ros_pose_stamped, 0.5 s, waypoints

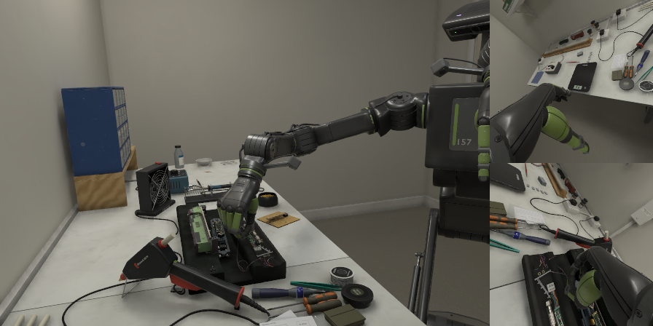R 600 -457 827, 6 0 -100, 100 -1 6, 0, tips 18 39 106, 20 50 107, 6 44 65, -10 42 58, -21 41 52. L 513 -12 1015, 0 0 -100, -100 0 0, 96, tips 15 12 123, 21 -106 124, 4 -106 125, -13 -107 122, -28 -104 102. Camera 1221 -48 1167, -82 -52 -22, -53 85 -5
right_pose: {position: {x: 0.5997, y: -0.4569, z: 0.8274}, orientation: {x: 0.710, y: 0.703, z: 0.021, w: 0.019}}
right_gripper: {position: 0.0000}
right_thumb: {thumb_x: 0.0177, thumb_y: 0.0393, thumb_z: 0.1059}
right_index: {index_x: 0.0199, index_y: 0.0496, index_z: 0.1071}
right_middle: {middle_x: 0.0065, middle_y: 0.0440, middle_z: 0.0649}
right_ring: {ring_x: -0.0099, ring_y: 0.0416, ring_z: 0.0578}
right_little: {little_x: -0.0214, little_y: 0.0409, little_z: 0.0521}
left_pose: {position: {x: 0.5132, y: -0.0121, z: 1.0147}, orientation: {x: 0.708, y: -0.707, z: -0.001, w: 0.000}}
left_gripper: {position: 0.0960}
left_thumb: {thumb_x: 0.0150, thumb_y: 0.0119, thumb_z: 0.1231}
left_index: {index_x: 0.0211, index_y: -0.1056, index_z: 0.1242}
left_middle: {middle_x: 0.0040, middle_y: -0.1062, middle_z: 0.1253}
left_ring: {ring_x: -0.0126, ring_y: -0.1069, ring_z: 0.1215}
left_little: {little_x: -0.0282, little_y: -0.1044, little_z: 0.1022}

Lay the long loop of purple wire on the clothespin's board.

right_pose: {position: {x: 0.5709, y: -0.4584, z: 0.8697}, orientation: {x: 0.746, y: 0.666, z: 0.007, w: 0.025}}
right_thumb: {thumb_x: 0.0185, thumb_y: 0.0425, thumb_z: 0.1041}
right_index: {index_x: 0.0195, index_y: 0.0470, index_z: 0.1057}
right_middle: {middle_x: 0.0064, middle_y: 0.0440, middle_z: 0.0648}
right_ring: {ring_x: -0.0100, ring_y: 0.0419, ring_z: 0.0575}
right_little: {little_x: -0.0211, little_y: 0.0409, little_z: 0.0520}
left_pose: {position: {x: 0.5135, y: -0.0118, z: 1.0146}, orientation: {x: 0.708, y: -0.707, z: -0.001, w: 0.000}}
